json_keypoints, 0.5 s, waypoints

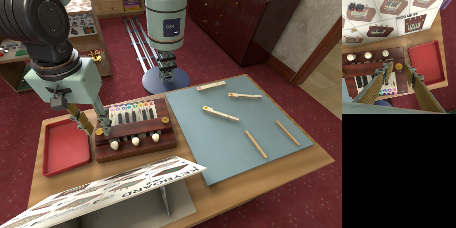R 888 -537 879, 0 0 -100, -35 -94 0, 46. Camera 1247 -414 1332, -58 23 -78, 33 94 2
{"arm": {"points": [888.2, -536.4, 999.3, 899.3, -505.9, 879.2, 876.0, -567.7, 879.5]}}

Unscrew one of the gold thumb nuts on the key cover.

{"arm": {"points": [887.2, -536.1, 990.4, 894.3, -519.3, 870.4, 881.2, -554.0, 870.5]}}
